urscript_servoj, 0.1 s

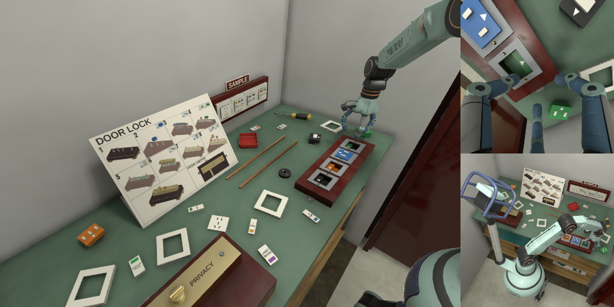R joints 42 41 82 9 52 12, 423 -386 75, 2 3 -100, 51 -86 -2, 66, tips 0 -41 146, 35 20 146, -35 21 147. Torso joints 288. Base. Camera 160 465 547, 64 -48 -60, -63 -77 -6
servoj([0.7391, 0.7235, 1.4359, 0.1499, 0.9025, 0.2059])
rq_move(137)
set_thumb([0.000, -0.041, 0.146])
set_index([0.035, 0.020, 0.146])
set_middle([-0.035, 0.021, 0.147])
set_torso([0.288])
set_base([0.000, 0.000, 0.0000])

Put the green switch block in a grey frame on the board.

servoj([0.8044, 0.8409, 1.2127, 0.1146, 1.0067, 0.0038])
rq_move(136)
set_index([0.035, 0.021, 0.146])
set_middle([-0.036, 0.021, 0.147])
